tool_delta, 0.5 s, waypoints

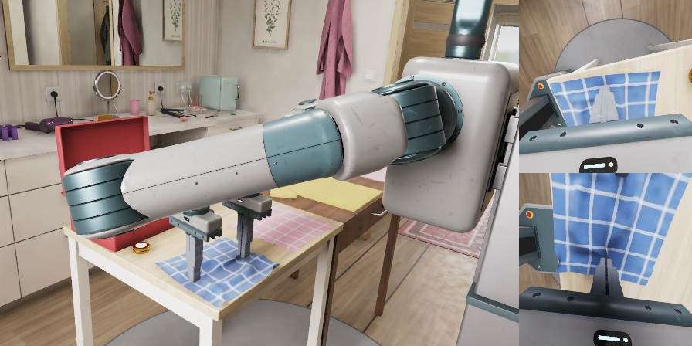R -7 521 964, 0 100 0, -76 0 65, 2. L -119 521 836, 0 100 0, -76 0 65, 0. Base. Camera 534, 2 30 95, 100 -7 0

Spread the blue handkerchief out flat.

R500500504501500500498 L502500495499500499530 B500500500
